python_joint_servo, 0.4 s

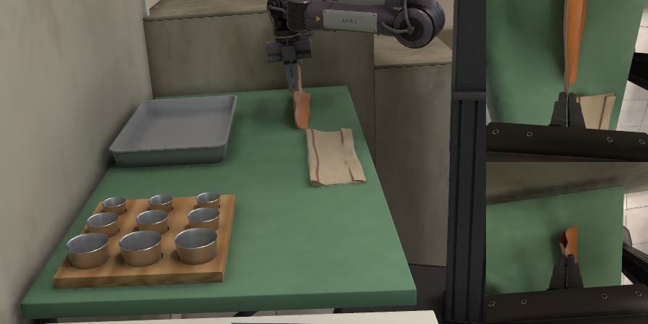R joints -7 7 -10 107 23 -103 67, 391 -219 114, -7 -2 -100, -98 -19 7, 2. L joints -15 -3 -17 111 -26 -102 -37, 333 76 115, -6 -2 -100, -98 -19 7, 2. Torso joints 906. Base. Camera -81 1691 556, 31 -88 -36, -95 -30 -8
right.servo_j([-0.128, 0.122, -0.182, 1.866, 0.408, -1.805, 1.167])
right.gripper.move(0.002)
left.servo_j([-0.258, -0.057, -0.293, 1.939, -0.459, -1.782, -0.653])
left.gripper.move(0.002)
torso.move(0.906)
base.move(0.000, 0.000, 0.000)

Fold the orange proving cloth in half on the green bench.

right.servo_j([-0.037, 0.097, -0.190, 1.733, 0.398, -1.797, 1.171])
right.gripper.move(0.000)
left.servo_j([-0.184, -0.086, -0.245, 1.829, -0.454, -1.779, -0.698])
left.gripper.move(0.006)
